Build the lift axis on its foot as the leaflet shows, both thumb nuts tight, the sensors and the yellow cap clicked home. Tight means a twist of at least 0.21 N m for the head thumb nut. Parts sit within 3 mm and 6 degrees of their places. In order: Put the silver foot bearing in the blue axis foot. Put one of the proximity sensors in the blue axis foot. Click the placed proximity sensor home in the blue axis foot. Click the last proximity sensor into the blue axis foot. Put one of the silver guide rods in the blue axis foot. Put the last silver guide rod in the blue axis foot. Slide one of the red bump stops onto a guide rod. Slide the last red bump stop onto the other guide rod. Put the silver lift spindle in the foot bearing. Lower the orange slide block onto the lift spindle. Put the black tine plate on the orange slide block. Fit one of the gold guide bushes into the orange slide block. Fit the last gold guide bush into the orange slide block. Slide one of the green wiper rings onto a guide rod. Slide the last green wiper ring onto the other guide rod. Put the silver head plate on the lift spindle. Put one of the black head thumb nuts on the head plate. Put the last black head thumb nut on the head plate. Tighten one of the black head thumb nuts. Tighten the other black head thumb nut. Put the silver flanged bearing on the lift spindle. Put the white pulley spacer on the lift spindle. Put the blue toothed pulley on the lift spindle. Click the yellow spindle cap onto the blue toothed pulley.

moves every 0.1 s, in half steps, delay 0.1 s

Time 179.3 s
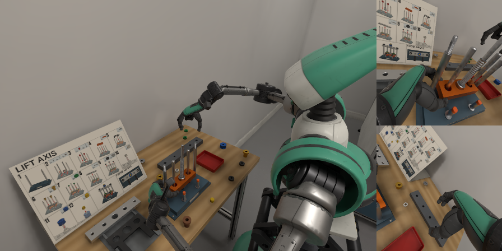C530 R504630466500600500402500521068t515505624i524588626m506589625r490540566l479539559e599601505 L485664402552557564578500437045t515485624i524425625m506425626r489457556l478458551e531623291

L503502501
hold
L500500500500500500500t501473494
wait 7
Lt501474495i499513498
Lt500488498i500506499m500506498
L503500501t500501500i499500500m500500501
Li500499500m500499500
Lt500501500i500498500m500498500
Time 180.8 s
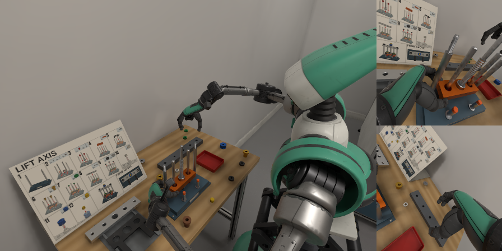C530 R504630466500600500402500521068t515505624i524588626m506589625r490540566l479539559e599601505 L485664402552557564578500437046t515486624i524425625m507425626r489457556l478458551e531624291

Lt500501500i500498500m500498499
L501500502t500503500i500497500m500497500
Lt500507500i500492500m500491500r500501502l500500502
Lt500508500i500490500m500489500r500502506l501502505
Lt500505500r500501505l501503506
